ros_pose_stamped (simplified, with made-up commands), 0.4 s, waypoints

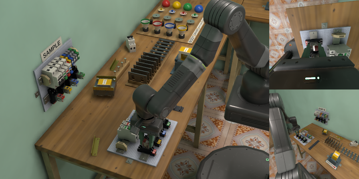R 398 472 67, 0 0 -100, 100 0 0, 26. Base. Camera 48 1303 1058, 33 -70 -63, -92 -40 -3
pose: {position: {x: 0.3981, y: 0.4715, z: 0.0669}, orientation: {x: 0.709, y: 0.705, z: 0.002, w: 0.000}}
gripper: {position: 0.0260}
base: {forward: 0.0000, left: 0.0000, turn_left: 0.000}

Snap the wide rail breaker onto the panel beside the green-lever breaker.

pose: {position: {x: 0.3980, y: 0.4716, z: 0.0670}, orientation: {x: 0.707, y: 0.707, z: 0.001, w: 0.000}}
gripper: {position: 0.0410}
